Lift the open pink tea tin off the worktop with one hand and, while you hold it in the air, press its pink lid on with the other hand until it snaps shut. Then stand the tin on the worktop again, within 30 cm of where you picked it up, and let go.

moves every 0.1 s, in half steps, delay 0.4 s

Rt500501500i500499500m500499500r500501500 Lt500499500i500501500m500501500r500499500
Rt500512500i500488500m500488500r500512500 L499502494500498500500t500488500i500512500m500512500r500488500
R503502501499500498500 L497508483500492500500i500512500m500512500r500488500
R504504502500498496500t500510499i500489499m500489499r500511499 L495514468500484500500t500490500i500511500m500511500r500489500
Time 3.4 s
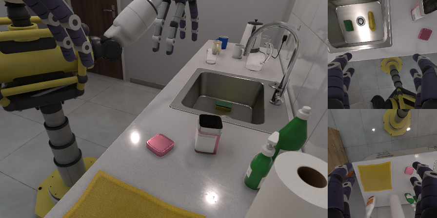C534 R437540334500600500550500586202t529383735i529616735m471616735r471384735e327484366 L516555455500600500450500413202t529617735i529383734m471383734r471617734e513504568

R505506504499496491500t500506499i500490499m500490499r500510499 L492520451500476500500t500494500i500511500m500511500r500489500
R509510507499496487500t500505500i500489500m500489500r500511500 L488528433500470500500t500495500i500511500m500511500r500489500
R512512509498496485500t500506500i500488500m500488500r500512500e458492481 L485534420499466498500t500494500i500511500m500511500r500489500
R516514511499494482500t500508500i500488500m500488500r500512500e451498469 L485536416497464499500t500493500i500511500m500511500r500489500e488462433
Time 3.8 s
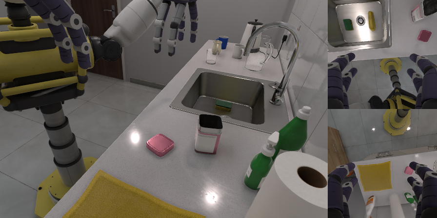C534 R438541334501600500550500587182t529396735i529604735m471604735r471396735e326483366 L515556451500600500456500410183t529605735i529396735m471396735r471604735e512501565

R517514513498492480500t500508500i500488500m500488500r500512500e446498467 L486536418497464499500t500492500i500511500m500511500r500489500e517492431
R518514515497492479500t500508500i500488500m500488500r500512500 L488536418496464500500t500492500i500511500m500511500r500489500e536514432
R518514515498492478500t500508500i500488500m500488500r500512500 L488538418496466500500t500492500i500511500m500511500r500489500e540520434
R517516513498492478500t500509500i500488500m500488500r500512500 L485538420496466500500t500491500i500512500m500512500r500489500e545528431
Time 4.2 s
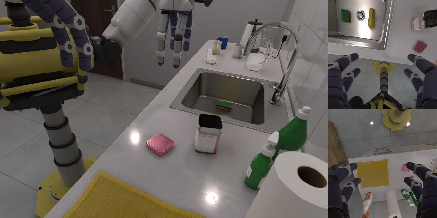C534 R441544336511599498546497589159t529404734i529589734m471589734r471411734e318482362 L512563435500600502480502402161t529596735i529410735m471410735r471590735e507490551

R516514511497492476500t500510500i500489500m500489500r500511500 L485536420496464500500t500491500i500512500m500512500r500488500e539526432
R518516515496492477500t500510500i500495500m500495500r500505500 L488538421496464500500t500491500i500505500m500505500r500495500e535528430
R516516516496492477500t500510500i500497500m500497500r500504500 L487540419496464500500t500491500i500505500m500505500r500495500e536534427
R517518513497492479500t500510500 L487544419496464500500t500490500r500497500e535536426
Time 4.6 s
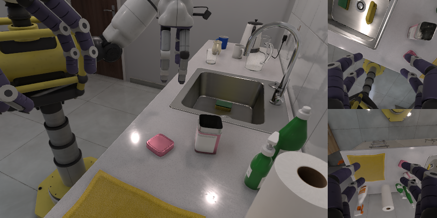C534 R445547339524597496541494591137t529414734i529576734m471576734r471424734e311481359 L510570419500600502505502400140t529587735i529422735m471422735r471578735e512491537

R518516510497494479500t500500501i500495500m500495500r500505500 L487546419496464500500t500498500i500501500m500501500r500499500e537544426
R517514513497494479500t500507500i500484499m500484499r500515499 L487546424496464500500t500497499i500510499m500510499r500490499e531542428
R514514512496494481500t500504500i500496500m500496500r500504500 L486550427496464500500t500496500i500501500m500501500r500499500e525542429
R512514509497494483500t500512499i500491499m500491499r500509499 L488554426496466500500e524546432
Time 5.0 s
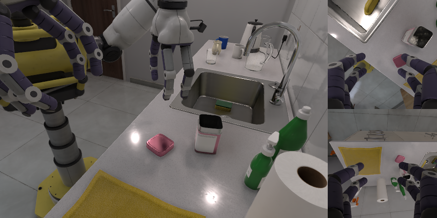C534 R450550341539592494534492594117t529427734i529569734m471569734r471432734e301480357 L506579402500600502533501406119t529575735i529430735m471430735r471570735e519496519

R511512507498494485500t500500499i500509501m500509501r500491501 L489562427496468500500t500497500e519544430
R509510507497496488500t500498500 L492564440497474502500e508528447
R506506506499496491500 L491558458497482502500e502516464
R503502505500498493500i500503500m500503500 L496542477496490500500e503512482
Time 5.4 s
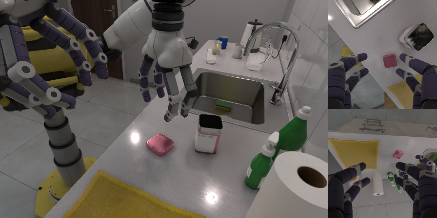C534 R455554344552585492528491596099t529435735i529559734m471559734r471441734e293479354 L503591383501600501561501421109t529569735i529434735m471434735r471566735e526507497

R503504501500498496500 L499530487495494499500e505508497
L500516496
hold
L501500502
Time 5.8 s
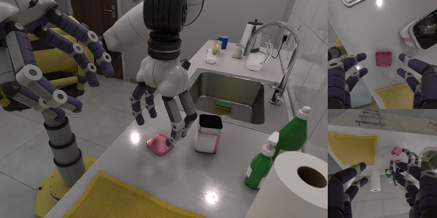C534 R457555345558581492525491596109t529433734i529567735m471567735r471433735e290480353 L501604373500600502572501431109t529567734i529433735m471433735r471567735e526511486

hold
hold
L500506500
L500516500
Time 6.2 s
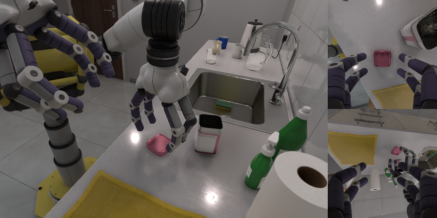C534 R457555345559580493525491597109t529433734i529567735m471567735r471433735e290480353 L501606372500600500573500432109t529567734i529433735m471433735r471567735e527511486

L500530500
L500542500
L500542500
L502534499e510516497
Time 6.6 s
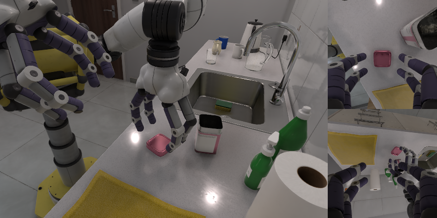C534 R457555346559580493525491597109t529433734i529567735m471567735r471433735e289480353 L501607372500600500573500432109t529567734i529433735m471433735r471567735e527512487

L500524500e510514497
L501516502
L500508500
hold
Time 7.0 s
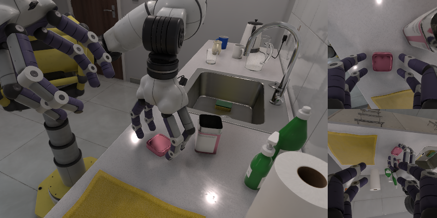C534 R457555345559580493525491596109t529433734i529567735m471567735r471433735e290480353 L501616372500600500573500432109t529567734i529433735m471433735r471567735e528515485

L500506500
hold
Lt500499500i500501500m500501500r500499500
L500504500t500488500i500512500m500512500r500488500
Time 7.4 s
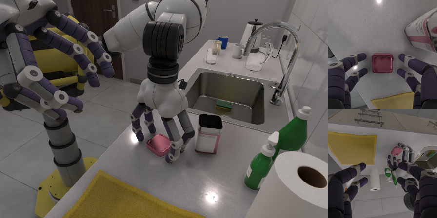C534 R457555346559580493525491596109t529433734i529567735m471567735r471433735e290480353 L501618372500600500573500432109t529567734i529433735m471433735r471567735e529515485

L500502500
L500500500t500488500i500512500m500512500r500488500
Lt500488500i500512500m500512500r500488500
Lt500488500i500512500m500512500r500488500
Lt500488500i500512500m500512500r500488500
L500494500500498500500t500499500i500501500m500501500r500499500
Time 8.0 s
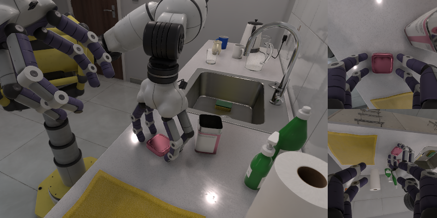C534 R457555345559580493525491596109t529433734i529567735m471567735r471433735e290480353 L501617372500600500573500432089t529557735i529442735m471443735r471558735e529515485

L500484500500496500500t500492497i500513497m500513497r500489497
L500462500500494500500t500484495i500525493m500525493r500477494
L500438500498490501500t500478494i500532491m500532491r500469491e490482511
L500420500498486501500r500470492e488478514
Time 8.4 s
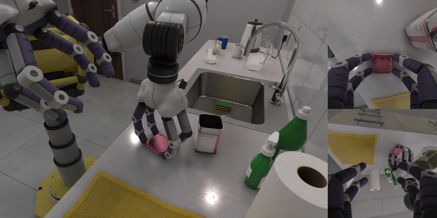C534 R457555345559580493525491596109t529433734i529567735m471567735r471433735e289480353 L501617372500600500573500432072t530547735i529450735m471450735r471548735e529515485

L503410501499484503500m500530492e496490512
R500500500 L505404501499482503500e501496509
L514406503499482503500e493488509
Re498508489 L511432503501488502500e490484506
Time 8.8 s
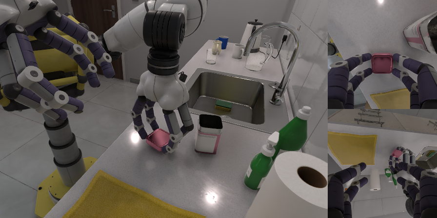C534 R457555345559580493525491597109t529433734i529567735m471567735r471433735e289480353 L501607372499600499578500437070t530547734i529451734m471452734r471548734e527511488

Re499520471 L504470502502494499500
Re499530459
Re500538453
R501500502e502540452 L500500500
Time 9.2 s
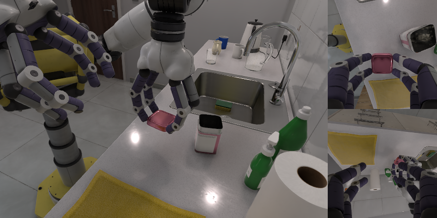C534 R457555346559580493525491597109t529433734i529567735m471567735r471433735e289481352 L503587373497600497585501448070t530547734i529451734m471452734r471547734e526509491

Re505540453
Re506542455
Re507544454
Re508546455
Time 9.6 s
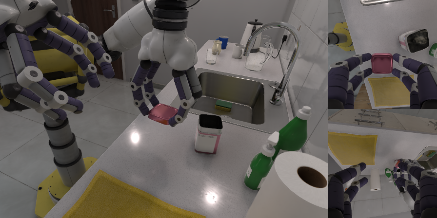C534 R457555345559580492525491596109t529433734i529567735m471567735r471433735e290488343 L503585373498600498586500449070t530547734i529451734m471452734r471547734e525508490

Re510546459
Re513548460
Re514550461
Re515550463
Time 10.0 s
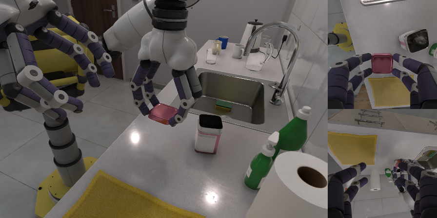C534 R457555345559580492525491596109t529433734i529567735m471567735r471433735e291497333 L503585373498600498586500449070t530547734i529451734m471452734r471547734e525508490

Re518552464
Re519552465
Re523554468
Re524554470
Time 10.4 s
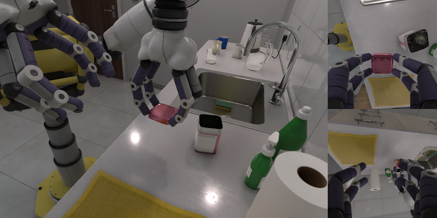C534 R457555346559580492525491596109t529433734i529567735m471567735r471433735e294507325 L503585373498600498586500449070t530547734i529451734m471452734r471547734e525508490

Re526554473
Re527554475
Re531556477
Re530556480
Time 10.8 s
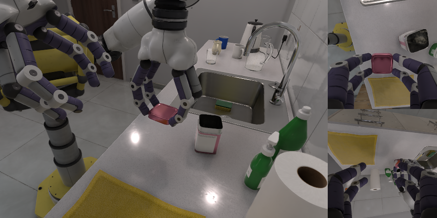C534 R457555345559580493525491596109t529433734i529567735m471567735r471433735e299519318 L503585373498600498586500449070t530547734i529451734m471452734r471547734e525508490

Re532554483
Re536554486
Re539556488
Re539556491
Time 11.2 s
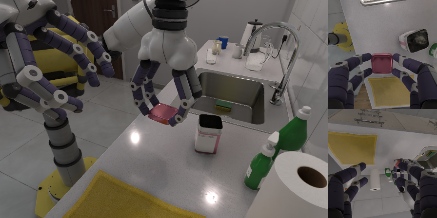C534 R457555345559580493525491596109t529433734i529567735m471567735r471433735e304531313 L503585373498600498586500449070t530547734i529451734m471452734r471547734e525508490

Re540556493
R506506506e535548496 L508482502499496503500
R512510509499500498500e523526500 L521448508498486504500
R527520519497498495500 L536424513498478504500
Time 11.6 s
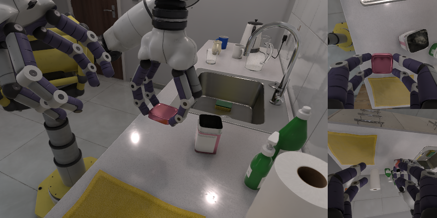C534 R457555345559580493525490596109t529433734i529567735m471567735r471433735e312544310 L503585373498600498586500449070t530547734i529451734m471452734r471547734e525508490

R544532530495498491500 L545422517498472504500
R557546536496498489500 L553436519499468503500e496488524
R566554540495496487500 L557450522499468503500e502496522
R569556545494494485500 L556458520499472503500
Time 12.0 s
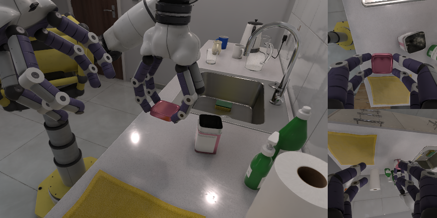C534 R459556346560580493524490597109t529433734i529567735m471567735r471433735e318551309 L506578374497600497589501455070t530547734i529451734m471452734r471547734e524506493

R569554545494496482500 L551468519499478503500
R571554544494496482500 L539482514500484500500
R571556541494494482500 L526492508500490500500
R572558543494494482500 L514494503
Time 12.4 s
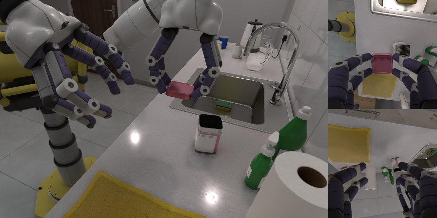C534 R472567354566574491521493597109t529433734i529567735m471567735r471433735e325558310 L518564378494600494597504477070t530547734i529451734m471452734r471547734e524504499

R573558540494496482500 L504498502501498497500
R575558539494496482500
R574554535494496482500e538548517 L500500500
R574556530494496485500e537546520 Le499498498
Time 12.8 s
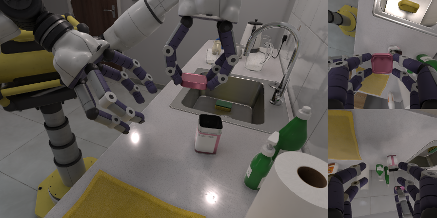C534 R488578363574566490518495598109t529433734i529567735m471567735r471433735e334567313 L526560381493599493599507488070t530547734i529451734m471452734r471547734e525504501

R575556528495496487500e538550521
R569550522497496488500e533546520
R558542512497498490500
R543528505498498492500
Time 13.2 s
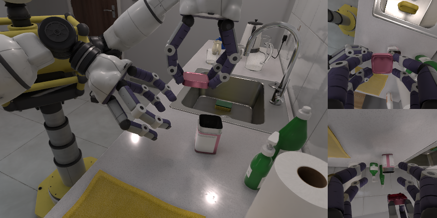C534 R505590371581557489515498599109t529433734i529567735m471567735r471433735e345577318 L526559381494600493599505489070t530547734i529451734m471452734r471547734e524504501

R527518502
R514510501
R504504500499500498500
hold
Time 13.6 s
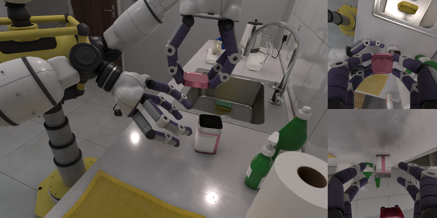C534 R519600375585552489513500599109t529433734i529567735m471567735r471433735e352584322 L526559381494600493599505489070t530547734i529451734m471452734r471547734e524504501

R499500498
hold
hold
R513506499
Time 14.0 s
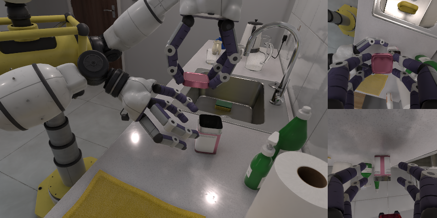C534 R522602375586550489513500599109t529433734i529567735m471567735r471433735e353586323 L526559381494600493599505489070t530547734i529451734m471452734r471547734e524504501

R527516498
R542526496
R550530494e528514523
R547528493e524508521
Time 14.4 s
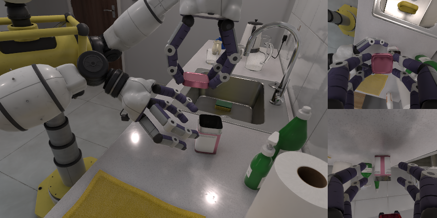C534 R523602375586550489513500599109t529433734i529567735m471567735r471433735e353586323 L526559381494600493599505489070t530547734i529451734m471452734r471547734e524504501

R537522496
R524514497
R513508499
R504504500
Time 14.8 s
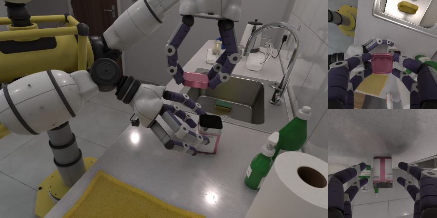C534 R533608374586551489512500599109t529433734i529567735m471567735r471433735e359588328 L526559381494600493599505489070t530547734i529451734m471452734r471547734e524504501

R502502499
hold
hold
R502502499t500506500i500494500m500494500r500506500
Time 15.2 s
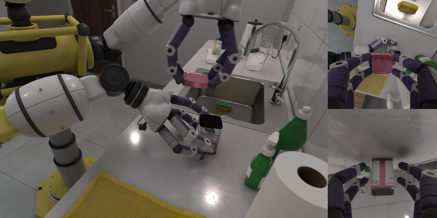C534 R537610373586550489512500599109t529433734i529567735m471567735r471433735e361589330 L526559381494600493599505489070t530547734i529451734m471452734r471547734e524504501

R504504500t500512500i500488500m500488500r500512500
R504502500t500512500i500488500m500488500r500512500
Rt500512500i500488500m500488500r500512500
Rt500512500i500488500m500488500r500512500
R500498500t500512500i500487500m500487500r500513500
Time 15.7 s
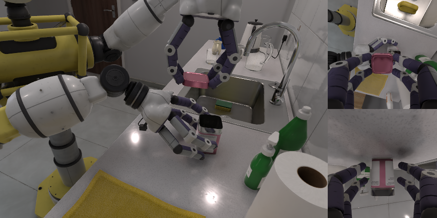C534 R537611373586550489513500599103t529436735i529564735m471564735r471436735e361590330 L526559381494600493599505489070t530547734i529451734m471452734r471547734e524504501

R500488500t500511500i500487500m500487500r500513500
R498474501t500504499i500493498m500492498r500507498
R491450508t500512496i500481494m500481494r500518494 L500502504500498500500
R481432518500498500500t500519493i500470490m500470490r500529490e495462496 L500504512500494500500
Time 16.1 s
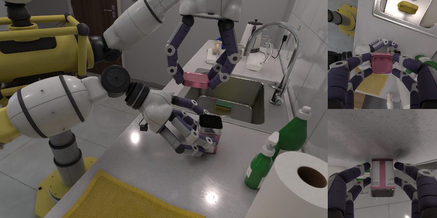C534 R538611373586550489513500599071t529452735i529549735m471549735r471451735e362590331 L526559381494600493599505489070t530547734i529451734m471452734r471547734e524504501

R464434533500490500500t500521494m500470491r500531491e480462482 L503512521499488503500e513512525
R450450544500480500500e466474471 L505518527498484504500e517518532
R451476543500478500500t500520495e466492471 L506528526499486503500e515518533
R459484536500482500500 L503526521499488503500
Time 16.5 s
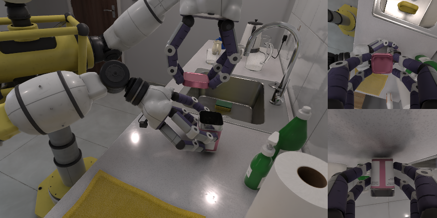C534 R536603374586550489512500599067t530454735i529546735m471547735r471453735e361585330 L526560382494600493599505490070t530547734i529451734m471452734r471547734e525503502

R469492530501488502500 L500518516499492503500
R482496517501492502500 L501512509501494502500
R493500509 L502508503
hold
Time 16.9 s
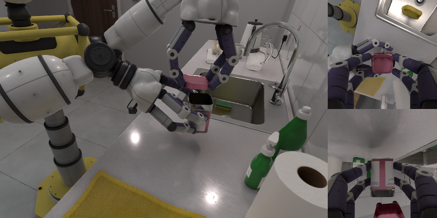C534 R527594383587550500500501600066t530455734i529546734m471546734r471454734e355581325 L527565387493599492600507501070t530547734i529451734m471452734r471547734e528507510

R500498500
hold
hold
L499510498502504499500
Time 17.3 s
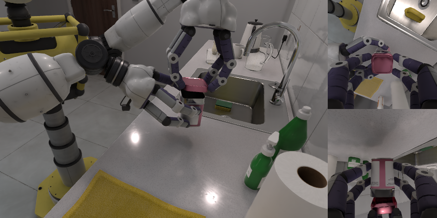C534 R523593387586550504495500600066t530455734i529546734m471546734r471454734e353581324 L527567389493599491600508505070t530547734i529451734m471452734r471547734e528507511

L498522497502506499500
L498522497
L499514498
L495506496499500498500
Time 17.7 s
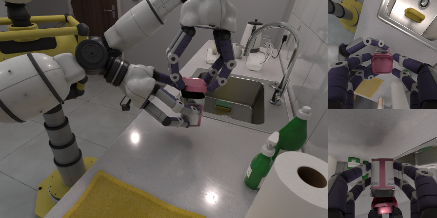C534 R523593387586550504495500600066t530455734i529546734m471546734r471454734e353581324 L527567389493599492600508504070t530547734i529451734m471452734r471547734e528507511

L490502492
L490502492504500495500
L493504492509500492500
L493506492511500491500
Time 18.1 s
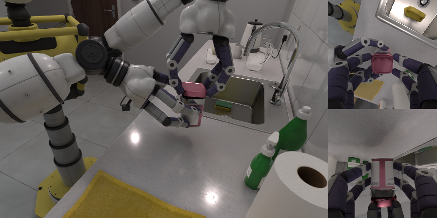C534 R523593387586550504495500600066t530455734i529546734m471546734r471454734e353581324 L527571388493599493600507502070t530547734i529451734m471452734r471547734e529508510

L494508494509500492500e488490472
L497512499506502494500e498498485
L499514503e503504498
R501498502 L500516504500500500500
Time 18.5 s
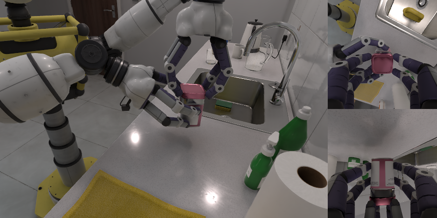C534 R523593387586550504495500600066t530454734i529546734m471546734r471453734e353582323 L526572387498600497600503502070t530547734i529451734m471452734r471548734e526505505

L501514502
L500508500
L500504500
hold
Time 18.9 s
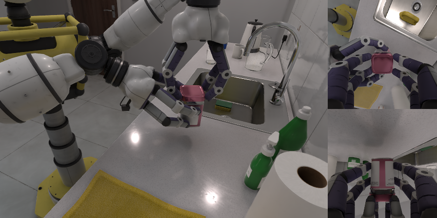C534 R523593387586550504495500600066t530454734i529546734m471546734r471453734e353582324 L525574387502600501600498501070t530547734i529451734m471452734r471548734e525504503

hold
L500514500
L498524501
L499532503
L499534503
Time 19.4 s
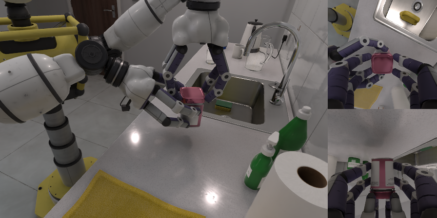C534 R523594387586550504495500600066t530454734i529546734m471546734r471453734e353582324 L526576387501600501600499502070t530547734i529451734m471452734r471548734e526505503

L498534501
R500480500501500497500 L500534500
hold
hold
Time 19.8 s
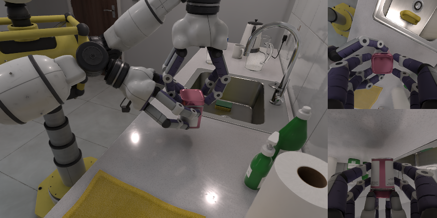C534 R523595387586551504495500600066t530454734i529546734m471546734r471453734e353582324 L526578387501600500600499502070t530547734i529452734m471453734r471548734e526505504

hold
L498512501
L498498501e503504498
L498490501
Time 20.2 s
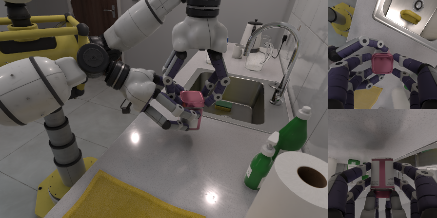C534 R523597387586551504495500600066t530454734i529546734m471546734r471453734e353583324 L526580387501600500600499502070t530547734i529452733m471453734r471548734e526506504

L498490501
L498492501
L498494501
L500496500
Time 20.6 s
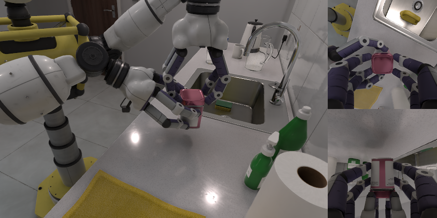C534 R523595387586551504495500600066t530454734i529546734m471546734r471453734e353582324 L526577387501600500600499502070t530547734i529452734m471453734r471548734e526506504

hold
hold
hold
L498500501t500484496i500523495m500523495r500477495
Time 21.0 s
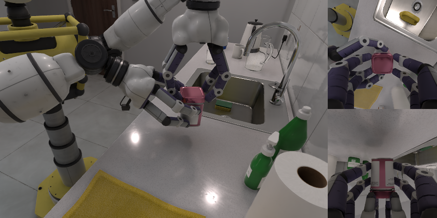C534 R523593387586550504495500600066t530454734i529546734m471546734r471453734e353581324 L526575387502600501600498502070t530547734i529452734m471453734r471548734e525505503

L498502501t500494499i500508499m500508499r500492499
L500502500t500501500i500499500m500499500r500501500
L500498500t500503500i500497500m500497500r500503500
L500490500t500505500i500495500m500495500r500504500
L501476502t500515500i500485500m500485500r500515500
R499504494 L504452507i500488500m500487500e492490502
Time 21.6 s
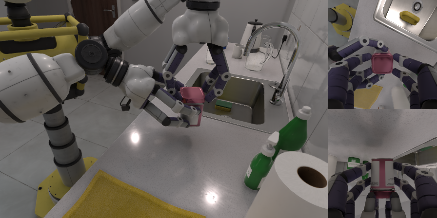C534 R523593387586550504495500600066t530454734i529546734m471546734r471453734e353582324 L526576387501600501600499502071t530548735i529451734m471452734r471549735e526505504

R500514488 L512434516t500508500i500492500m500491500r500509500e491488508
R500530477 L528442539e499494529
R502544468498500501500 L547458563e509504550
R503550470 L558476577e518516561
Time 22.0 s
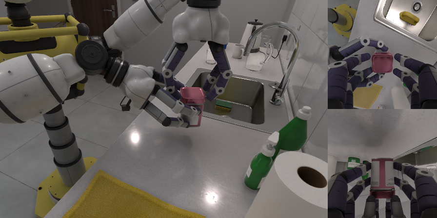C534 R523593387586550504495500600066t530454734i529546734m471546734r471453734e353582324 L526573387501600501600499502085t530555735i529445734m471446734r471555735e525504503

R503548477 L559484579e518520566
R499538487 L555490577e517520560
R499530494 L553490573e513518553
R499522498 L547492563e509516542
